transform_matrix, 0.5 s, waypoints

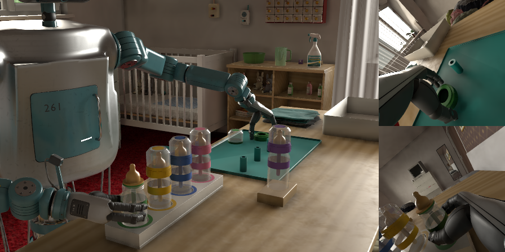R 507 -50 874, 6 96 -26, 100 -6 0, 50, tips 15 12 124, 21 76 126, 4 77 125. L 242 732 821, 0 0 -100, -36 -93 0, 72, tips 15 -3 124, 21 -90 126, 4 -90 125. Base. Camera 1260 -578 1291, -71 66 -25, 68 73 -1
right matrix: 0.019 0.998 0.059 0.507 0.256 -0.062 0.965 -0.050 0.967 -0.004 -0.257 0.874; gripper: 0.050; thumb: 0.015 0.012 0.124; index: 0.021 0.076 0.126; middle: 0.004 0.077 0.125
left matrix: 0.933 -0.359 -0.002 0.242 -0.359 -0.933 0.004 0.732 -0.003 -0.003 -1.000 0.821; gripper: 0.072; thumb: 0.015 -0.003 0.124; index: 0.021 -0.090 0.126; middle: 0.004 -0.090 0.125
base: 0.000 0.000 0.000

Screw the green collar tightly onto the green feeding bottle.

right matrix: 0.017 0.999 0.052 0.507 0.262 -0.054 0.964 -0.050 0.965 -0.003 -0.263 0.874; gripper: 0.034; thumb: 0.018 0.054 0.112; index: 0.020 0.049 0.118; middle: 0.005 0.061 0.121
left matrix: 0.934 -0.358 -0.006 0.242 -0.358 -0.934 0.001 0.732 -0.006 0.001 -1.000 0.821; gripper: 0.056; thumb: 0.015 -0.011 0.124; index: 0.021 -0.082 0.126; middle: 0.004 -0.080 0.125
